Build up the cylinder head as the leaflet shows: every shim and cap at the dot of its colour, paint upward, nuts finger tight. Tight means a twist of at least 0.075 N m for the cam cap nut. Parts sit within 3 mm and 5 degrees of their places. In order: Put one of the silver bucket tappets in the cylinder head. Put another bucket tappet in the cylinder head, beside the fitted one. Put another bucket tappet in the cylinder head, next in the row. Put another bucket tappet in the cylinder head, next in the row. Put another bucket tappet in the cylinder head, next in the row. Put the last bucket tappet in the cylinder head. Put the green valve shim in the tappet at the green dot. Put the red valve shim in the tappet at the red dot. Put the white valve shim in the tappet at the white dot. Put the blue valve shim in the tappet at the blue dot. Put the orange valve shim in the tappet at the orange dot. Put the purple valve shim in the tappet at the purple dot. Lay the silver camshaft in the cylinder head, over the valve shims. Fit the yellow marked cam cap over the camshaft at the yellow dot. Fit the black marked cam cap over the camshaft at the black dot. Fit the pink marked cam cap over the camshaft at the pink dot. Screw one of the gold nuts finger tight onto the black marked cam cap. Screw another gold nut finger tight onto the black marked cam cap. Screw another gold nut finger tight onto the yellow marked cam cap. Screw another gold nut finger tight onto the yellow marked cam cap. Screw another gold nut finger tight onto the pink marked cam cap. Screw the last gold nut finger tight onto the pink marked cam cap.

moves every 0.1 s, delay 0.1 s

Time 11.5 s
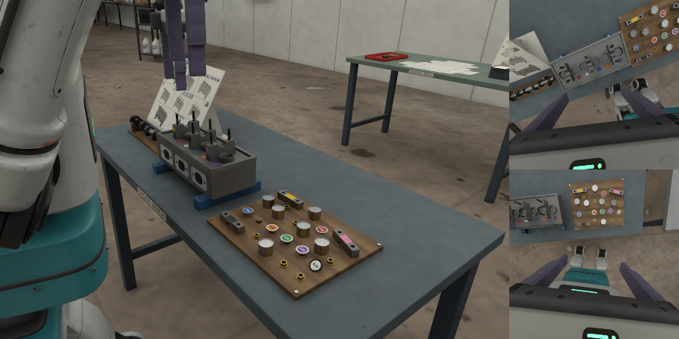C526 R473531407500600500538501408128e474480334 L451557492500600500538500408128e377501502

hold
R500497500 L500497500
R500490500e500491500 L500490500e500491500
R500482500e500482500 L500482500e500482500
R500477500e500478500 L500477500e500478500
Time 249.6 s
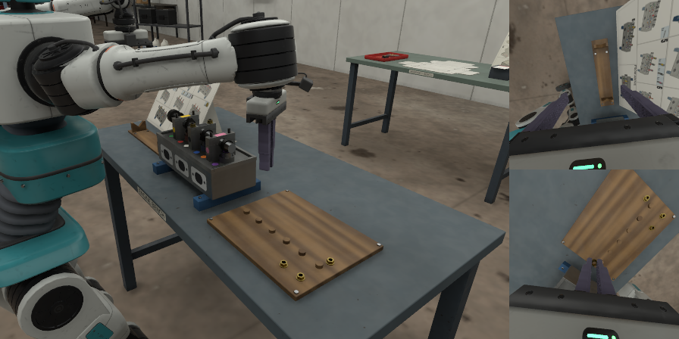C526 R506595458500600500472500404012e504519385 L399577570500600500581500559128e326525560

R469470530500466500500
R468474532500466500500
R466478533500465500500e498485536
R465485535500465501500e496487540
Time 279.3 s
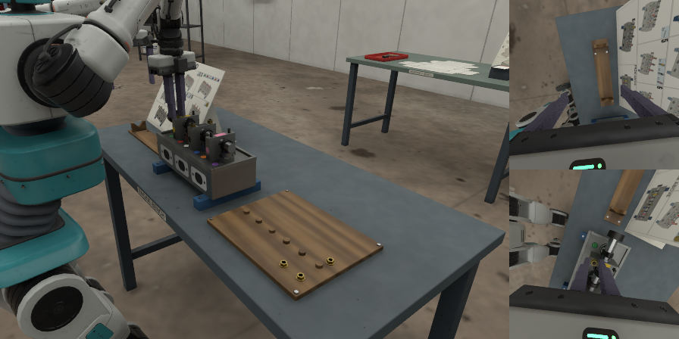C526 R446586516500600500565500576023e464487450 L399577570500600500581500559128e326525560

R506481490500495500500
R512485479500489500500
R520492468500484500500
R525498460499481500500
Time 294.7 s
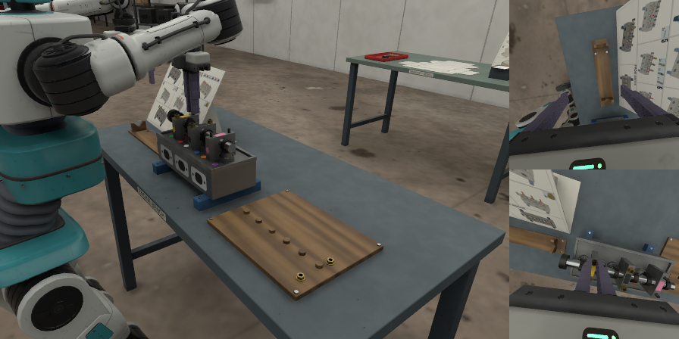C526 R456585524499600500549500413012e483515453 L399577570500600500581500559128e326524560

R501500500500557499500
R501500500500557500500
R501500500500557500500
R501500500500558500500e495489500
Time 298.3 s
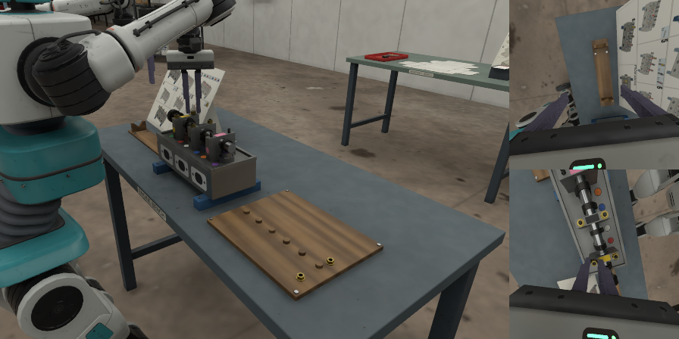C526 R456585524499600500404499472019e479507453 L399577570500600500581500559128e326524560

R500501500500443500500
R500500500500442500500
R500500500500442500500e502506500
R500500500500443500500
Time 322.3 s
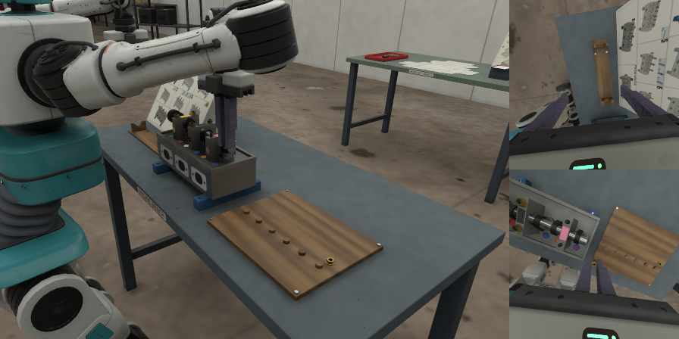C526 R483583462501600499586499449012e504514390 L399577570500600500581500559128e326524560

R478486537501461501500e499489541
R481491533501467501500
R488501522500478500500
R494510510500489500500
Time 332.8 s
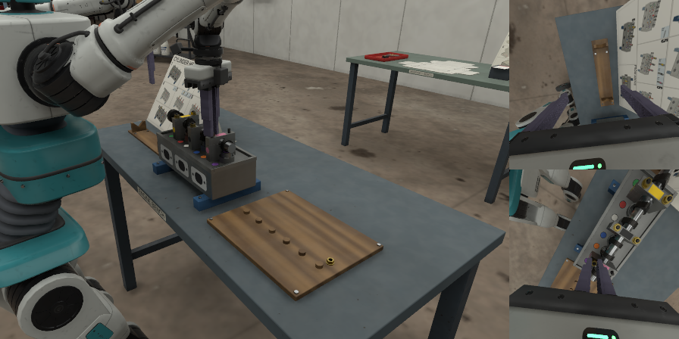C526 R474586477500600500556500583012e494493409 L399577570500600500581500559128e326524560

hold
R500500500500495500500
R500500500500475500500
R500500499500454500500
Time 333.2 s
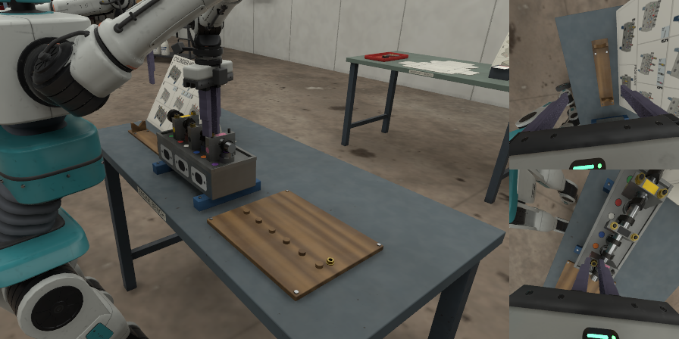C526 R474586477500600500546500589019e495494409 L399577570500600500581500559128e326524560

R500500500500445500500
R500500500500443500500e506511499
R500500500500442500500
R500500500500443500500
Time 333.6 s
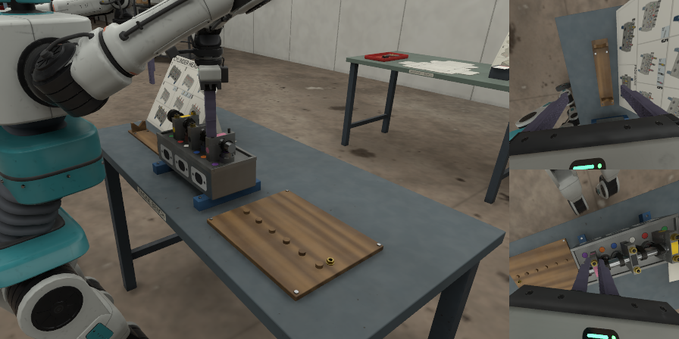C526 R474586477500600500473500596019e497498408 L399577570500600500581500559128e326524560

R500500500500443500500
R500500500500443500500e505509499
R500500500500443500500
R500500500500443500500
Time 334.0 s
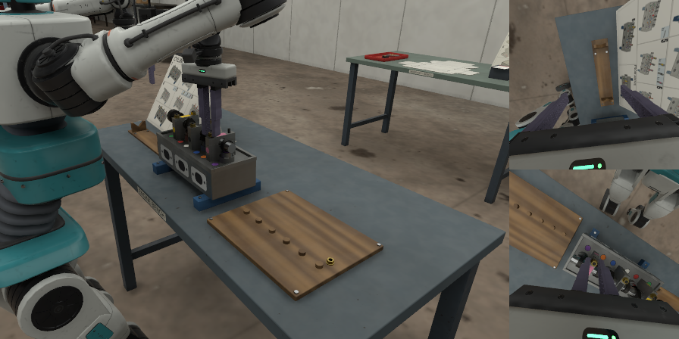C526 R474585477500600500409500542019e500503408 L399577570500600500581500559128e326524560

R500500500500443501500e504509499
R500500500500443501500
R500500501500443500500
R500500500500442500500e502507501
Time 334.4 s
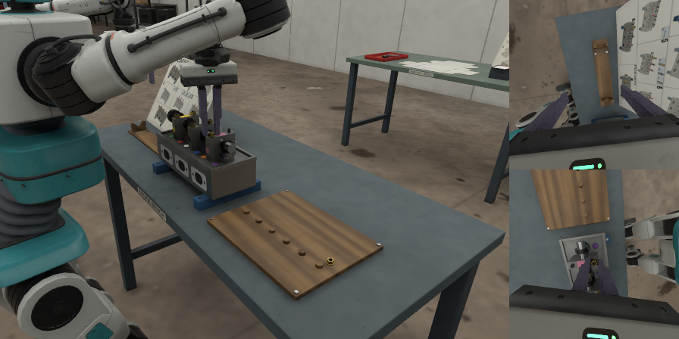C526 R474585477500600500410500457019e502507408 L399577570500600500581500559128e326524560

R500500500500442500500
R500500500500443500500
R500501500500443500500
R500500500500443500500e502506500
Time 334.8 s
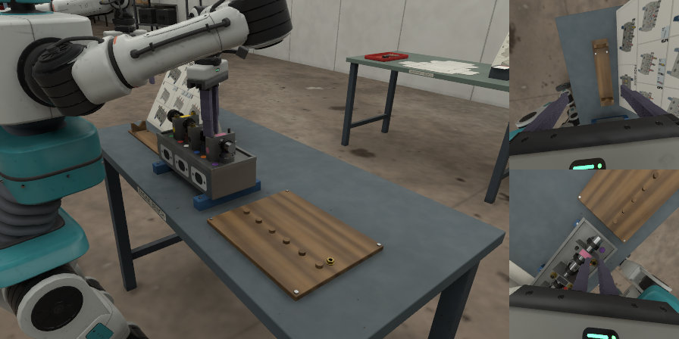C526 R474586477500600500486500401019e503512408 L399577570500600500581500559128e326524560

R500500500499443500500
R500500500499443500500
R500500500500443500500e502506499
R500500500500443500500
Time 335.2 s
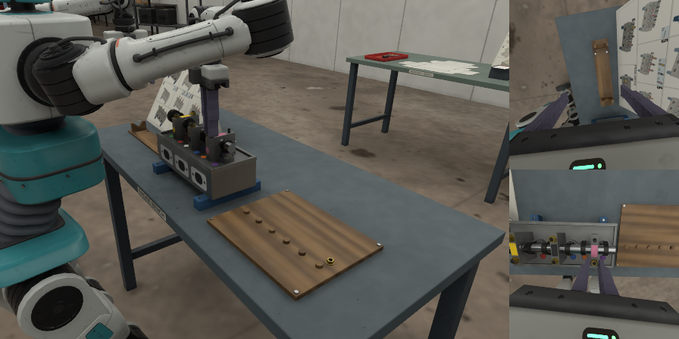C526 R474585477500600500558500419019e504515408 L399577570500600500581500559128e326524560

R500500500500443500500
R500501500500446500481e501505500
R500501500500467500500
R500500500500489500500
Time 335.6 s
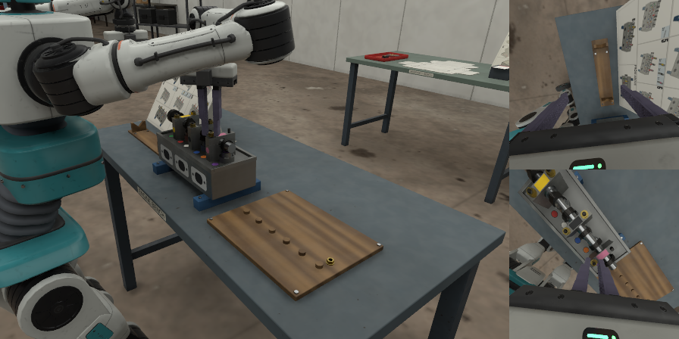C526 R474586477500600500599500485019e505517408 L399577570500600500581500559128e326524560

R500499500
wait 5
R500498500
hold
hold
R500498500500524500500
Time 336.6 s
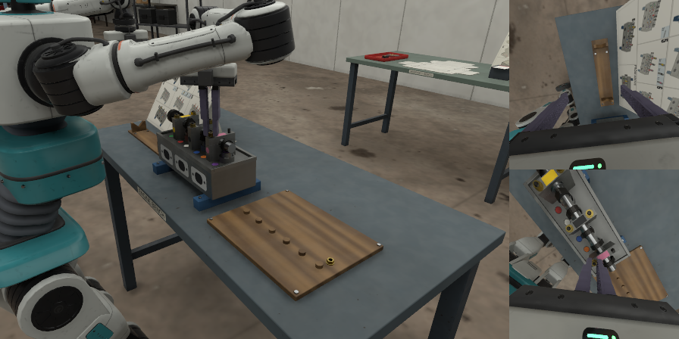C526 R474586477500600500599500489012e505517408 L399577570500600500581500559128e326524560

R500498500500548500500
R500498500500556500500e497490501
R500498500500557500500
R500498500500557500500
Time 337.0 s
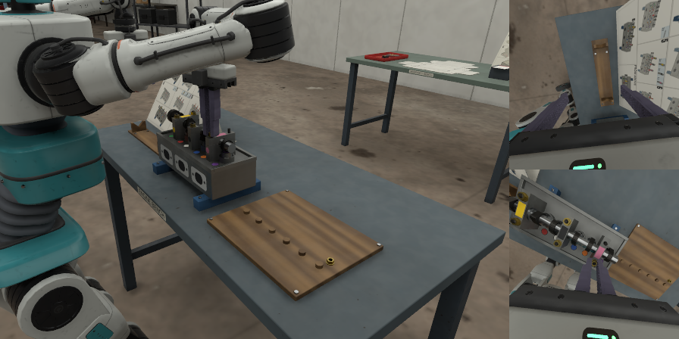C526 R474586477500600500570500429012e504515408 L399577570500600500581500559128e326524560

R500498500500557500500
R500498500500558500500e497491500
R500498500500558500500
R500498500500557500500
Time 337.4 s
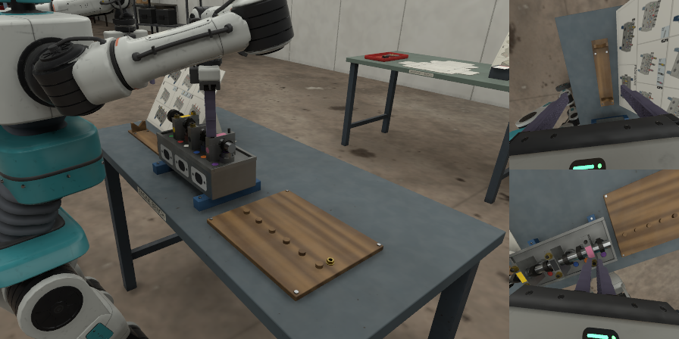C526 R474586477500600500501500400012e503513408 L399577570500600500581500559128e326524560

R500498500500557500500e497491500
R500498500500557500500
R500498500500557500500e496490501
R500498500500558500500
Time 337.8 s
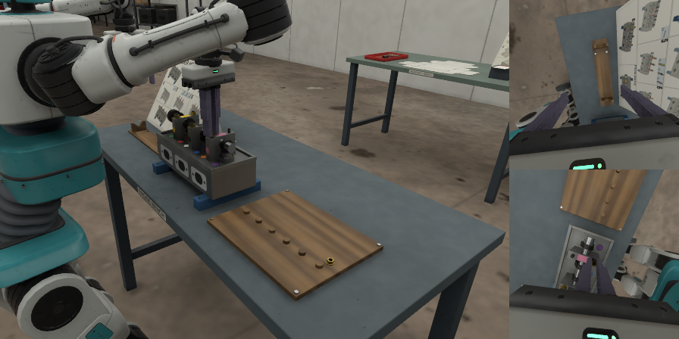C526 R474586477499600500418500443012e502508408 L399577570500600500581500559128e326524560

R500498500500558500500e495489501
R500498500500557500500
R500499500500557499500
R500499500499557499500e494487503
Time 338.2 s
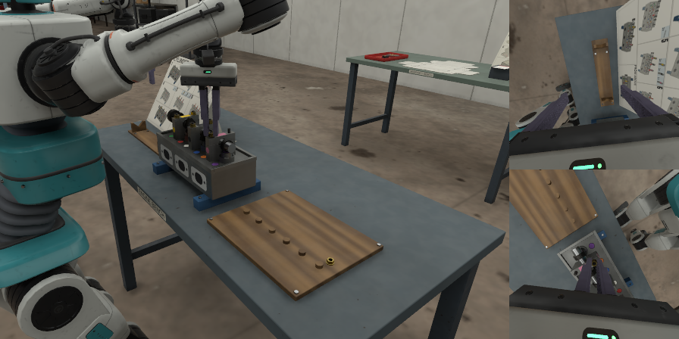C526 R474586477499600500404499527012e500504408 L399577570500600500581500559128e326524560

R500499500500557500500
R500499500500557500500
R500499500500557500500
R500499500500557500500e492486502
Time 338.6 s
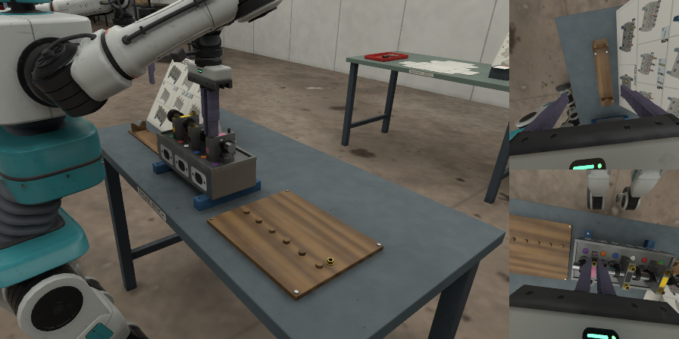C526 R474586477500600500449500586012e499501408 L399577570500600500581500559128e326524560

R500499500500558500500
R500499500499558500500
R500499500499553500510
R500499500500533500507
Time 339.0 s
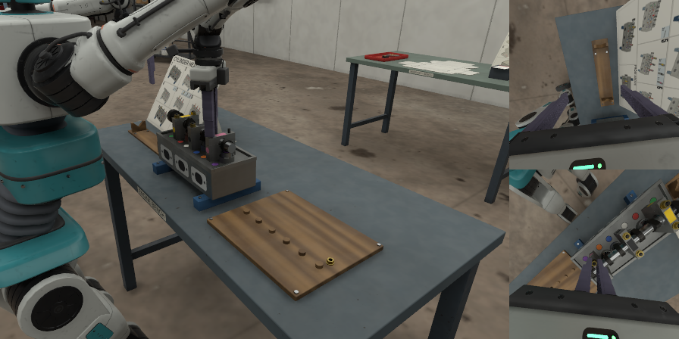C526 R474586477499600500543500590012e495494409 L399577570500600500581500559128e326524560

hold
hold
R500500500499496500500
R500500500499476500500
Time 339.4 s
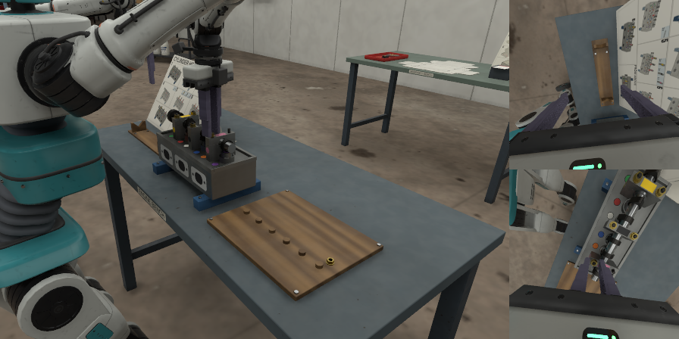C526 R474586477499600501559500581021e495493408 L399577570500600500581500559128e326524560

R500500500500454500500e505508499
R500500499501444500500
R500500500500443500500
R500500500500443500500
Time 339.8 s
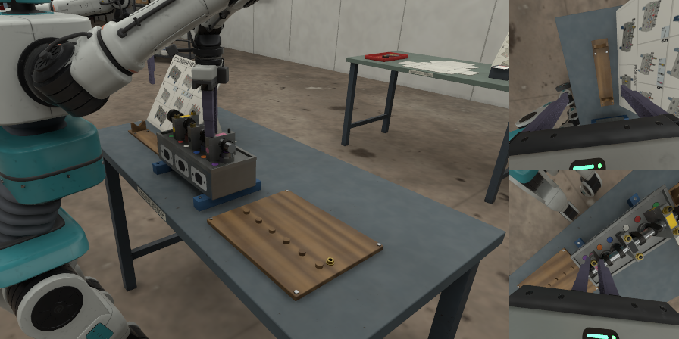C526 R474585477500600500495500600019e497498408 L399577570500600500581500559128e326524560

R500500500500443500500e505510500
R500500500500443500500
R500500500500443500500
R500500500500443500500
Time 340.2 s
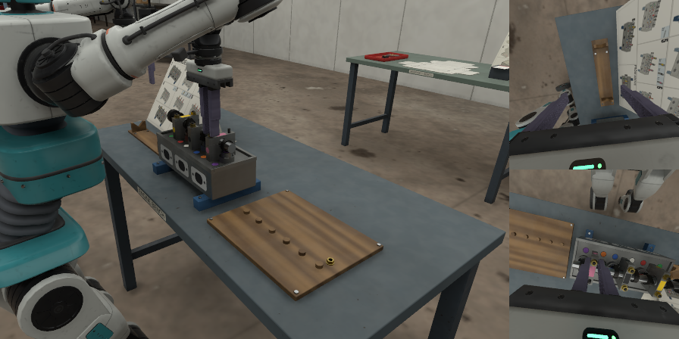C526 R474585477500600500427500569019e499502408 L399577570500600500581500559128e326524560

R500500500500443501500e504508499
R500500500500442501500
R500500500500442500500
R500501500500443500500
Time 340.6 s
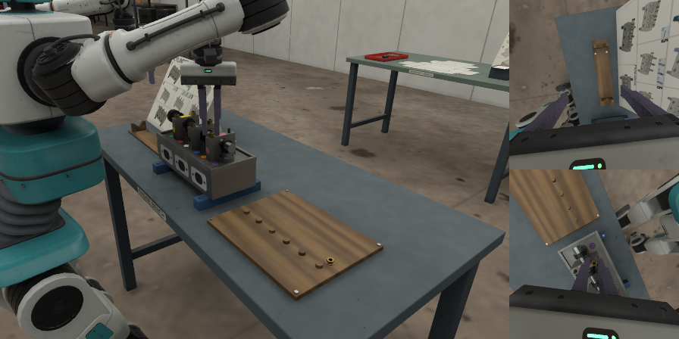C526 R474585477500600500403500477019e502508408 L399577570500600500581500559128e326524560

R500500500500443500500e502507500
R500500500500443500500
R500500500500443500500
R500500500500443501500e502507501
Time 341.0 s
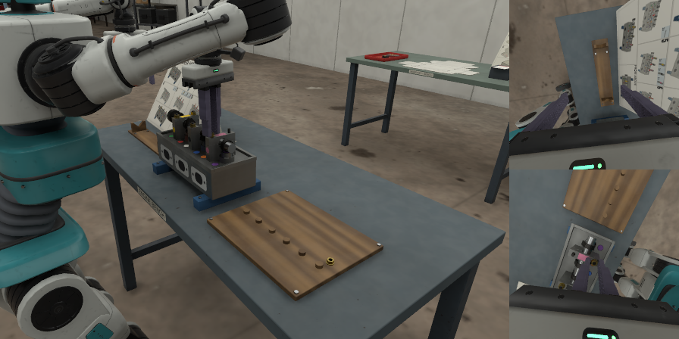C526 R474586477500600500455500411019e503512408 L399577570500600500581500559128e326524560

R500500500500443501500
R500500500500443500500
R500500500500443500500e502506500
R500500500500443500500
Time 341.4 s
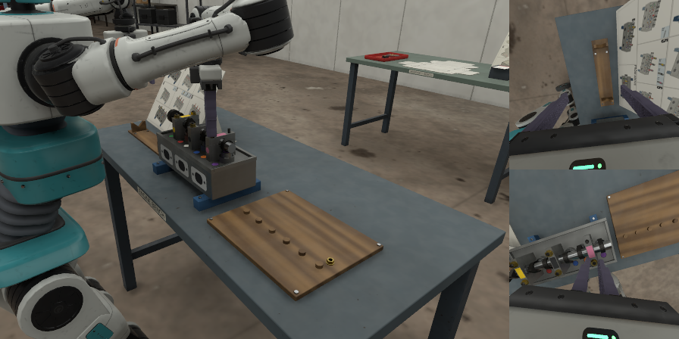C526 R474586477499600500539500408019e504515408 L399577570500600500581500559128e326524560

R500500500500443500500
R500500500500442500500e501505502
R500500500500446499481
R500500500500467499500
